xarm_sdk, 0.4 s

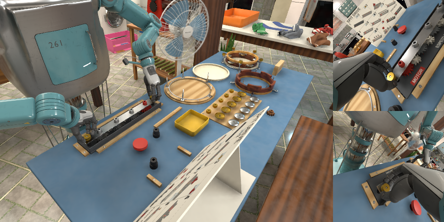R 341 -123 54, 0 0 -100, -40 92 0, 27, tips 15 26 124, 23 68 126, 6 68 125. L 344 217 55, -1 0 -100, -95 31 1, 27, tips 15 -26 124, 24 -67 125, 6 -68 125. Base. Camera 883 -347 560, -50 62 -60, 77 63 1
right.set_servo_cartesian([340.9, -122.6, 54.1, -179.8, 0.2, -156.3])
right.set_gripper_position(239)
right.move_thumb(15.0, 25.9, 124.2)
right.move_index(23.5, 68.0, 125.6)
right.move_middle(6.0, 67.8, 125.0)
left.set_servo_cartesian([344.0, 216.7, 54.6, 179.7, -0.3, -107.8])
left.set_gripper_position(238)
left.move_thumb(15.2, -25.6, 124.2)
left.move_index(23.8, -67.2, 125.1)
left.move_middle(6.0, -67.8, 124.8)
base.move(0.0, 0.0, 0.0)

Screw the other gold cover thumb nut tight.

right.set_servo_cartesian([340.6, -122.6, 55.0, -180.1, 0.0, -115.6])
right.set_gripper_position(214)
right.move_thumb(15.0, 27.9, 124.2)
right.move_index(23.5, 65.0, 125.6)
right.move_middle(6.0, 65.8, 125.0)
left.set_servo_cartesian([344.3, 217.2, 54.1, 180.1, 0.2, -66.8])
left.set_gripper_position(222)
left.move_thumb(15.2, -27.6, 124.2)
left.move_index(23.8, -66.5, 125.0)
left.move_middle(6.0, -66.8, 124.8)
base.move(-0.1, 0.0, 0.0)
